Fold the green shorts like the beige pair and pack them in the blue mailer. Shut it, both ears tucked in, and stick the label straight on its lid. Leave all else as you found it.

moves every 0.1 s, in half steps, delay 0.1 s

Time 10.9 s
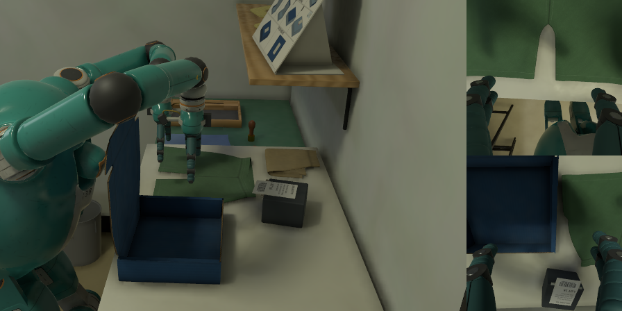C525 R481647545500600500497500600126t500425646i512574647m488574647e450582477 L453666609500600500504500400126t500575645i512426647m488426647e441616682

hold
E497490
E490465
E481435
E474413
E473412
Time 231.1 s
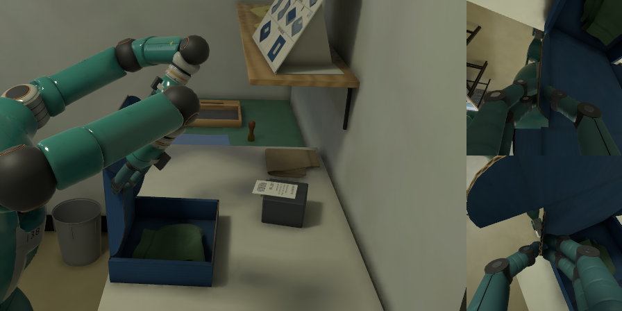C525 R449629481447582521536500593000t500490646i512506647m488504646e429591415 L448629554446582481534501406000t500506645i512488647m488494647e432600619

L498502496
hold
hold
R502500504504494498500 L500502494496508498500t500491496i500517492
R502500508508488494500 L500504490492514494500i500515494m500509496
R502500510510486494500t500515493i500489496m500496499 L498504490492516494500
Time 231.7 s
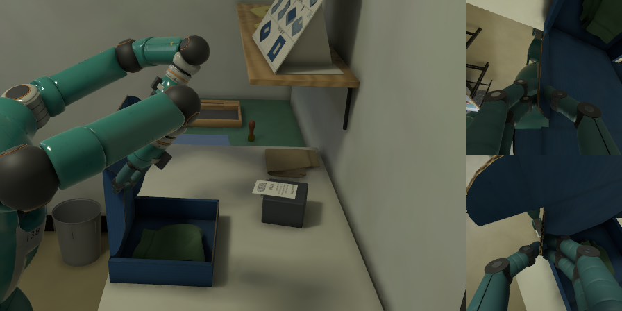C525 R449629482447582520532498595000t500490646i512506647m488504646e430592416 L448629554446582481530498405000t500506645i512488647m488494646e432600618

R500500508510484494500i500490496 L498504490490516494500t500492496i500514494m500508496
R502500508510484494500t500514493 L498504488488518492500e502496496
R502500510510482492500 L498504488488520492500t500492497e502496496
R502500510512480492500e502498506 L498504488488520492500m500507497e506506496
R500500510512478492500 L498504488488522492500e506508496
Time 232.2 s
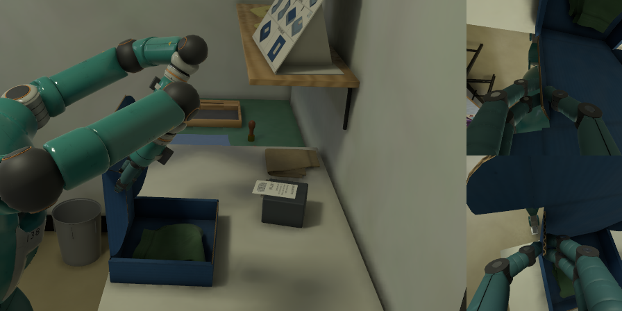C525 R449629484448584519516487598000t500491646i512507647m488505647e431592418 L449629552448584482514487402000t500507645i512489646m488495646e433601617

R500502510512478492500 L496504488488524492500
R500502508514478490500 L496504490486524492500
R500502508514476490500 L498506490486524490500
R498502510512476492500 L496506490486524490500
R498502510512478492500 L496504490486524492500
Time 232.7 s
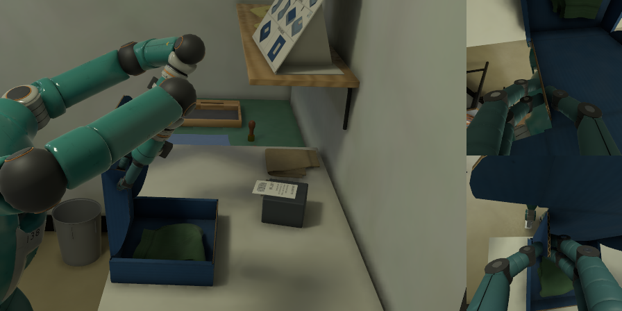C525 R449629486451585519495476597000t500491645i512507647m488505647e432593418 L448629550451585483493477403000t500508646i512489646m488495646e434602616

R500502508512478492500 L496506492488524494500
R500502506512478492500 L496506492488522494500i500514494m500505498
R498502506512480494500t500512494i500487494m500495497 L496506494488520494500
R498502506510482494500 L496504494490520494500
R498502506510482494500e500498500 L496504494490518494500t500489495i500513495m500503499e498492498
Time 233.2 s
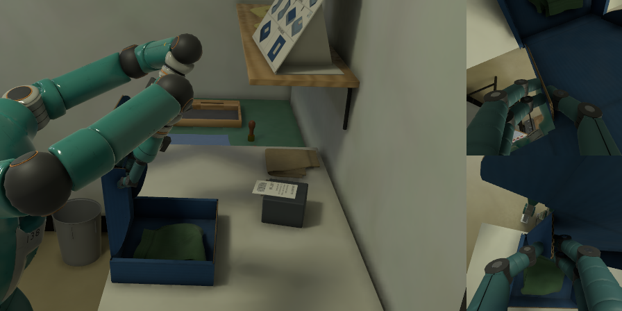C525 R449629488452586518472466590000t500492645i512509648m488505647e433595419 L448629548452586483470466411000t500509646i512489646m488496645e436604614

R498502506510484494500 L496506494490516496500
R498502506508486496500 L496504496492516496500e496494502
hold
hold
hold
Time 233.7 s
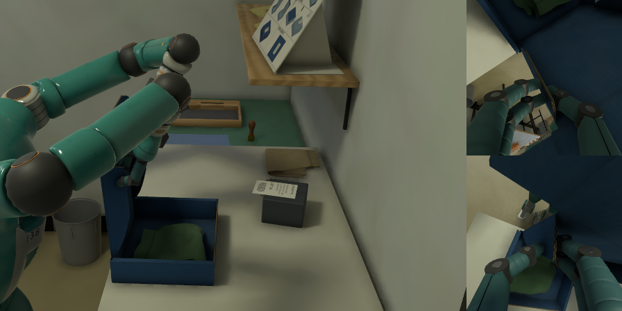C525 R448629489453587518461462584000t500492645i512509648m488506647e433595419 L447629547453587484459462417000t500509646i512489646m488497645e435602614

R500500502504492498500t500514494i500482492m500492497 L498504498496508498500t500485493i500516493m500504499
R498500506506486496500t500515493i500482491m500491496 L496504496494514498500t500484492i500517493
R498502508506482496500 L496504494494518498500i500517492
R498500508506480496500i500481491 L496504494494520496500
R498500508506478496500 L496504494492522496500e500490494
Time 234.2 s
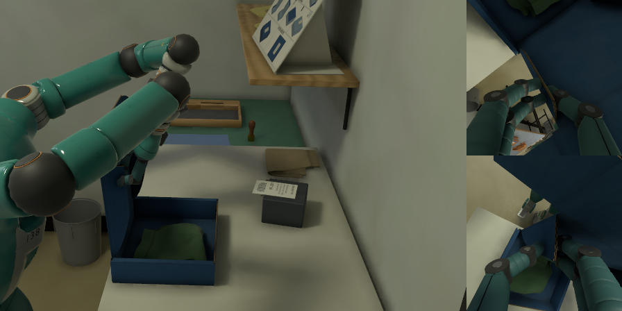C525 R448629490453587516451460578000t500492645i512509648m488505647e435596421 L447629546453587486450460423000t500509646i512489646m488497645e437603612

R496500508506476496500 L496504492492524496500e496480494
R494500508506476496500 L494504492492524496500
R494500506508476496500 L494504492492524496500e500492494
R496500506508478494500 L496502494492524494500e498486494
R496500506506480494500 L494502494492522494500
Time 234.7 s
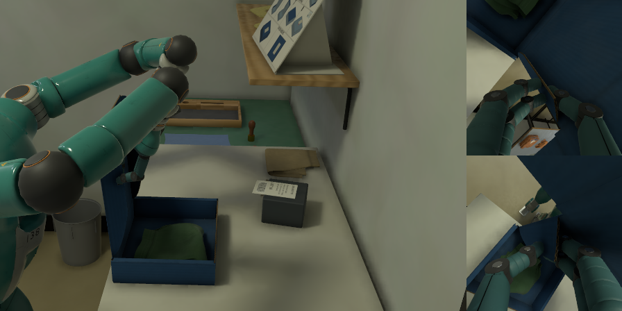C525 R446629491454588510434458563000t500492645i512509648m488505647e437597424 L446629544453588492434459438000t500510647i512489647m488496645e436598610

R496500506504482496500 L494502494492520496500
R496500504504484498500 L496502496492516498500
R498500502504490498500i500482491 L498502498494510498500
hold
hold
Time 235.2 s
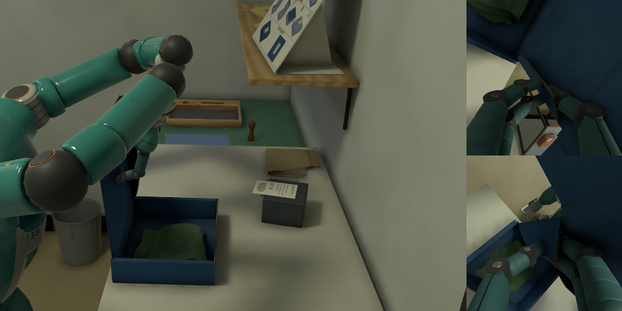C525 R446629492455589507426459553000t500492645i512510648m488505647e437597425 L445629543455589495425459448000t500510646i512488647m488496645e437598609

R502500498500506502500t500513494i500483492m500494497 L502502502498492502500t500485493i500516493m500502500
R504500496498516504500t500511495i500484492m500495497 L504502504500482504500t500486493i500515493m500501500
R504502494496522504500t500510496i500484493m500496498 L504502504502478506500t500487494i500514494m500501500
R504500494494524504500i500485493e492494488 L504502506504476508500m500501500
R504500492492524506500t500509496 L504502506506474508500t500488495i500513495m500501500
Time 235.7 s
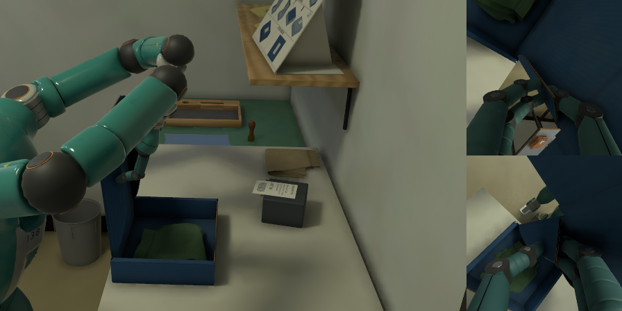C525 R446629491454588510433458562000t500492645i512510648m488505647e437597424 L445629544454588492432459440000t500510646i512489646m488495646e436598610

R504500492492528506500 L504500506506472506500e488492514
R504500492490530506500m500496498 L504500506508470506500t500489495i500512495m500501500
R504500492490530506500t500508497 L504500506510468508500
R504500492490530506500 L504502506510470506500
R504500492488528506500i500485493 L504500508510472506500i500512495
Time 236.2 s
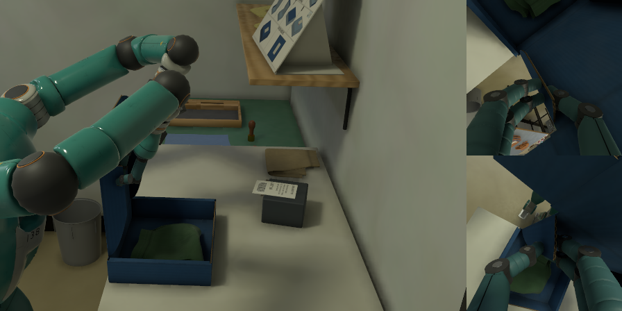C525 R447629489452586516458462582000t500492645i512509648m488506647e434596420 L447629545452586485457461418000t500509646i512489646m488494647e433597614

R502500494488526506500e492486496 L502500508510474506500
R502500496490524504500 L502500506510476504500
R502500494490520504500 L502500504510478504500i500511496
R502498494492518504500 L502500504510482504500
R502500498 L502500502506490502500
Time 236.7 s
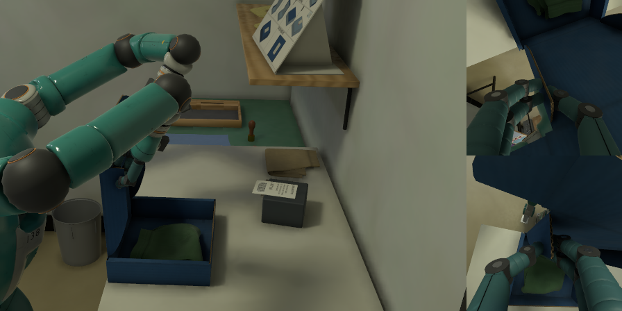C525 R448629487452586518480470593000t500491645i512508647m488506647e432593418 L447629547452586482479469407000t500509646i512491646m488494647e432596615

R500500500498502502500
L500500500i500509496m500504498
hold
R500500500500502500500t500507498i500490496m500497499 L500500500500498500500t500492497i500507497m500503499
R500500498498506502500t500502500i500497499m500499500 L500500500502494502500t500497499i500502499m500501500
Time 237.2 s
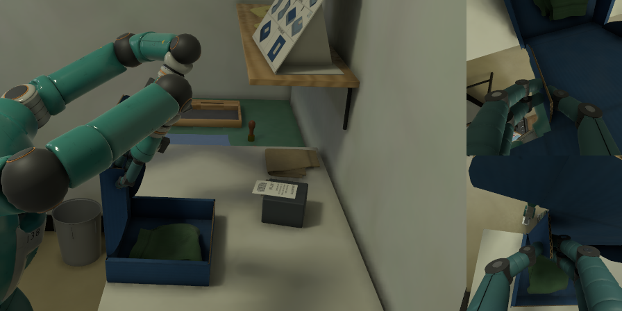C525 R448629487452586518483471594000t500491645i512507647m488506647e432593418 L447629547452586482482471406000t500509646i512491646m488494647e432595615

R500500498496510502500t500499500i500501500m500501500 L500500502504492504500t500501500i500499500m500499500e496492500
R502500498496512502500t500498500i500502500m500502500 L500500504504490504500t500502500i500498500m500498500
R502498498496512502500t500497499i500503499m500503499 L500498504504486502500t500504500i500497500m500497500
R502500496496514502500t500496499i500505499m500505499 L502500504504486502500t500505500i500496500m500496500
R502500496496516502500t500488499i500512499m500513500 L502500504504484502500t500512499i500487500m500487499
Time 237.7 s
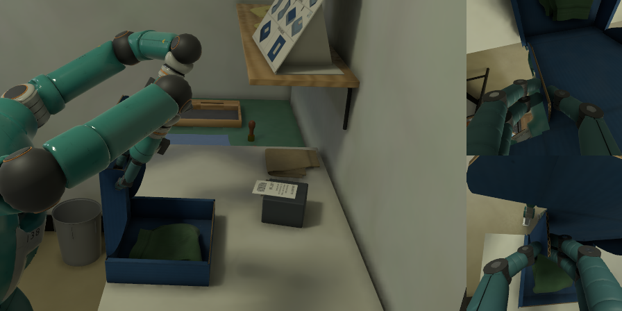C525 R448629487453586520494474596005t500487646i512510647m488508647e431593417 L447629548452586480492474404006t500512646i512487646m488490647e430594616

R504500496498518502500t500485499i500513500m500514500 L504500504504482502500t500512499i500484500m500487499
R506500496498520502500t500486499i500510500 L506500504504482502500i500484500
R510502494498518502500t500493500i500505500m500505500 L510500506502482502500t500504500i500494500m500495500
R514500494498516500500t500501500 L514500506500482500500i500502500
R516500496498514500500t500504501 L516500504500486500500i500507500
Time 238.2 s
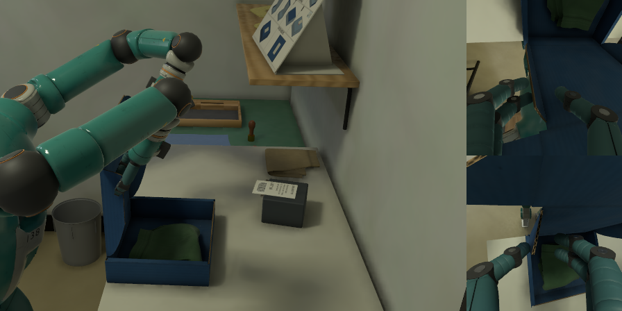C525 R450629485455586526511477597034t500471645i512523647m488522647e429593414 L449629549454585475509477403033t500524645i512471646m488478646e429594619

R516500496500512498500t500504500 L516500504500490498500
R516500496502508498500t500504500 L516500504498492498500
R516500498504506496500 L514500504498492496500
R514500498504506496500t500501500 L514500502498494496500
R514500498504506496500t500501500 L516500502496496496500
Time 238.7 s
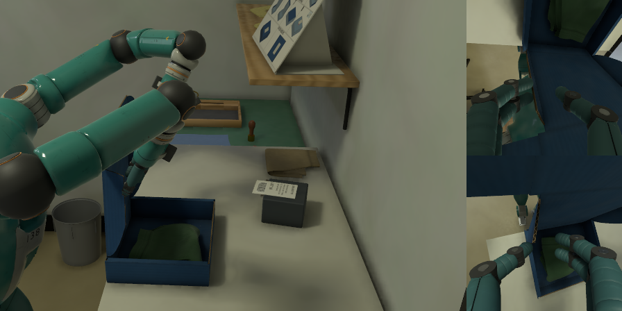C525 R455629485460586531519475595029t500476645i512523647m488522647e428593413 L454629550459586470518475405030t500524646i512477646m488478646e428594620

R514500498504504496500 L516500502496496496500
R516500498504502496500e496496498 L514500502496498494500
R514500498504502494500 L514500502496498494500
R512500498504502494500 L512500502496498496500
R508502498 L508502500
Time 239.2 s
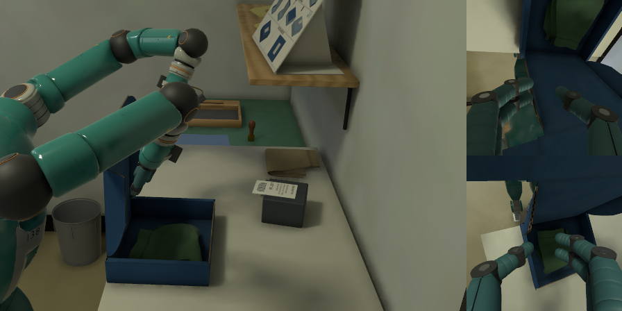C525 R459629484464587535521471593029t500477645i512523647m488522647e428593412 L458629551464586465519471406030t500524646i512477646m488477647e427595621

L504500500498500498500
hold
hold
hold
hold
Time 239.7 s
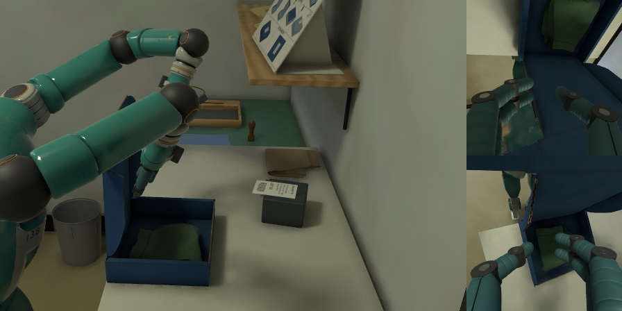C525 R460629484465587536521470593029t500477645i512523647m488522647e428593412 L459629551465586464519469407030t500524646i512477646m488477647e427595621

R500506488506494492500t500498500i500502500m500502500 L500504508496504492500t500502500i500498500m500499500
R502510476512490484500 L500510516490506484500
R500512472514488480500t500498500m500502500 L498512520488506480500
R500512474514488480500 L498510520488508480500m500499500
R502510476514488482500 L498510518488508480500
